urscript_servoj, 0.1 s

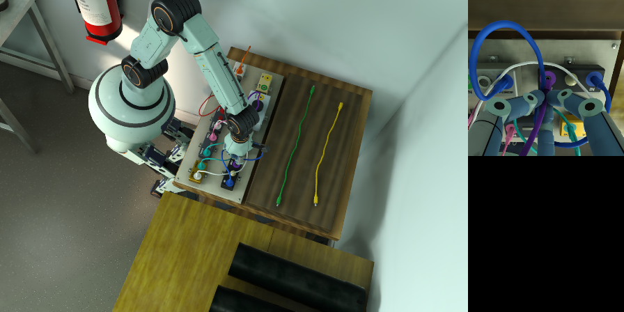R joints 24 7 117 7 46 91, 353 -160 883, 1 1 -100, -50 -86 -1, 3, tips 0 -11 147, 8 4 147, -7 4 147. Torso joints 156. Base. Camera 441 -784 2196, -7 43 -90, 95 31 8
servoj([0.4265, 0.1185, 2.0435, 0.1257, 0.8000, 1.5913])
rq_move(250)
set_thumb([0.000, -0.011, 0.147])
set_index([0.008, 0.004, 0.147])
set_middle([-0.007, 0.004, 0.147])
set_torso([0.156])
set_base([0.000, 0.000, 0.0000])

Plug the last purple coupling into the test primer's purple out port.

servoj([0.4178, 0.1263, 2.0019, 0.1195, 0.8324, 1.6071])
rq_move(255)
set_thumb([0.000, -0.006, 0.145])
set_index([-0.001, -0.004, 0.140])
set_base([0.000, 0.000, -0.0001])
